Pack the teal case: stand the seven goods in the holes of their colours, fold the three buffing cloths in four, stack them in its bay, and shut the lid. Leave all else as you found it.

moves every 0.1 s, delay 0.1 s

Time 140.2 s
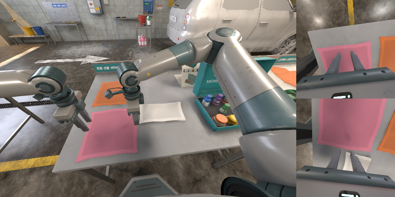C544 R485614322502600500484500599040e563531348 L425614312501600500484500599040e349538274 E493545

R496514495 L496514496
L499506497501500500500
hold
hold
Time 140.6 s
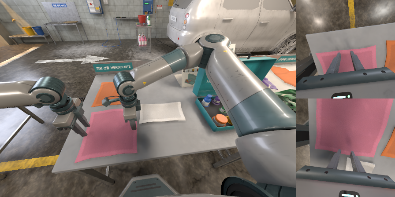C544 R483619320501600500484500599040e560534348 L423619310500600500484500599040e348540273 E493545

hold
hold
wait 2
R503499500 L502499499
hold
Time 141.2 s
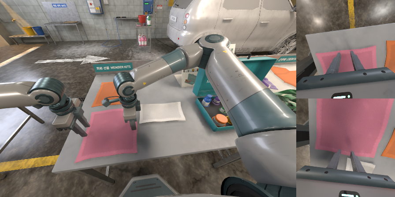C544 R483619320501600500484500599040e560534348 L423619310500600500484500599040e347541272 E493545

hold
L502499500
hold
hold
R501503499 L501502499
